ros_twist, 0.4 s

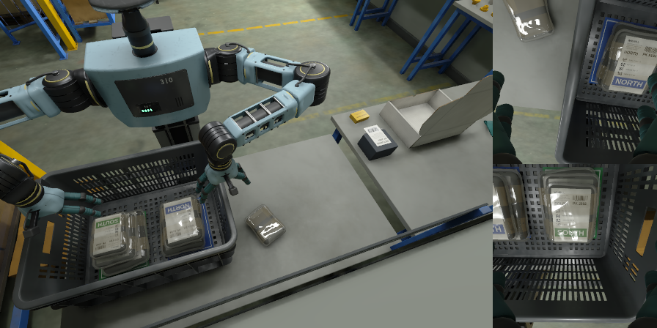R 372 -310 346, 0 0 -100, 0 -100 0, 112, tips 19 -80 123, 19 79 123, -19 79 123, -19 -79 122. L 400 119 336, 0 -1 -100, 15 -99 1, 112, tips 18 74 126, 19 -73 127, -19 -72 127, -19 74 126. Base. Camera 722 80 966, -51 17 -84, 30 95 2

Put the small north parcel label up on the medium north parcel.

right_twist: {linear: {x: 0.000, y: 0.001, z: 0.000}, angular: {x: 0.00, y: 0.00, z: 0.00}}
right_gripper: {position: 0.112}
right_thumb: {thumb_x: 0.000, thumb_y: 0.000, thumb_z: 0.000}
right_index: {index_x: 0.000, index_y: 0.000, index_z: 0.000}
right_middle: {middle_x: 0.000, middle_y: 0.000, middle_z: 0.000}
right_ring: {ring_x: 0.000, ring_y: 0.000, ring_z: 0.000}
left_twist: {linear: {x: 0.038, y: 0.199, z: -0.130}, angular: {x: 0.00, y: 0.00, z: 0.22}}
left_gripper: {position: 0.112}
left_thumb: {thumb_x: 0.000, thumb_y: 0.000, thumb_z: 0.000}
left_index: {index_x: 0.000, index_y: 0.000, index_z: 0.000}
left_middle: {middle_x: 0.000, middle_y: 0.000, middle_z: 0.000}
left_ring: {ring_x: 0.000, ring_y: 0.000, ring_z: 0.000}
cmd_vel: {linear: {x: 0.000, y: 0.000}, angular: {z: 0.000}}
